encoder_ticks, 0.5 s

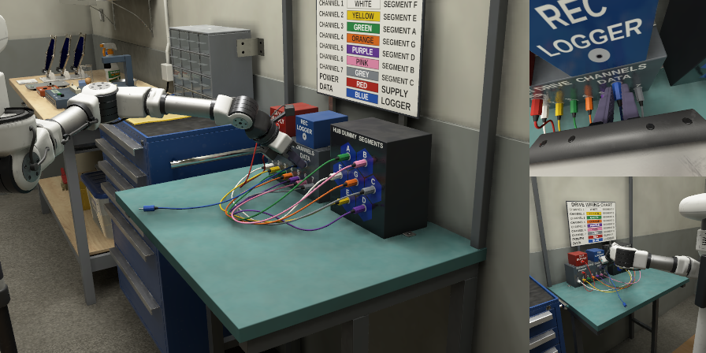R joints -69 100 96 91 116 53 -54, 898 273 103, 67 23 -71, 33 -95 0, 14. Torso joints 603. Base. Camera 569 -1188 563, 15 94 -32, 98 -17 -4
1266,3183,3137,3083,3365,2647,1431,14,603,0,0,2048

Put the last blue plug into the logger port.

1254,3186,3135,3104,3370,2650,1421,29,603,0,0,2048
